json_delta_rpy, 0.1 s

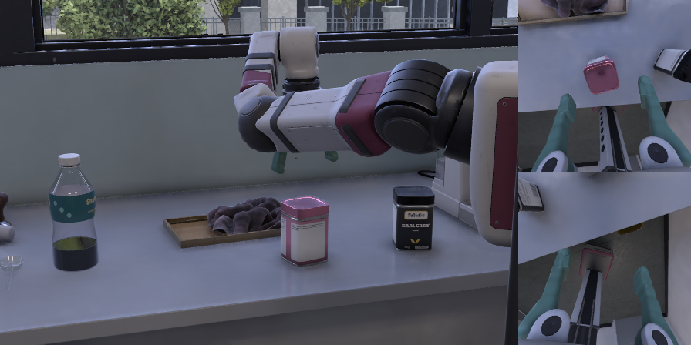R 543 23 1064, 0 0 -100, 0 -100 0, 100. L 459 452 1041, 8 -3 -100, 72 -69 8, 100. Camera -971 97 1392, 93 29 -25, 29 -96 -1

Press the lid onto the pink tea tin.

{"done": true}
